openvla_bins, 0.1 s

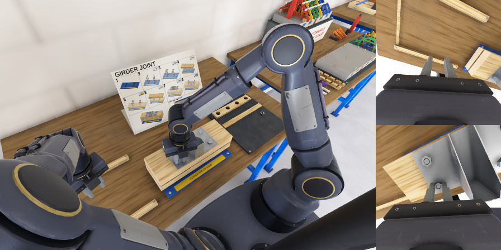R -30 128 748, -3 65 76, 94 -23 24, 18. L -277 192 600, -3 65 76, 62 -58 52, 29. Base. Camera 760, 3 -65 -76

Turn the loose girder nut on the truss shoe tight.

128 128 128 127 154 158 0 128 128 128 128 128 128 67 128 128 128
